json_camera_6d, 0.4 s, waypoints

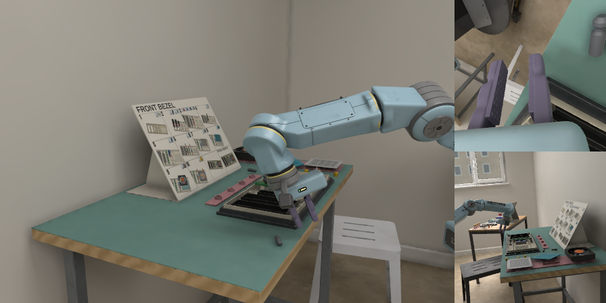R 156 147 787, 39 91 16, -92 39 2, 24. Base. Camera 352, 0 -98 -21
{"arm": {"position": [0.156, 0.147, 0.787], "rotation": [0.048, 0.159, -0.986, -0.920, 0.392, 0.019], "gripper": 0.024}, "base": [0.000, 0.000, 0.000]}

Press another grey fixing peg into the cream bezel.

{"arm": {"position": [0.130, 0.142, 0.774], "rotation": [0.051, 0.604, -0.796, -0.978, 0.193, 0.083], "gripper": 0.025}, "base": [-0.001, 0.000, 0.000]}
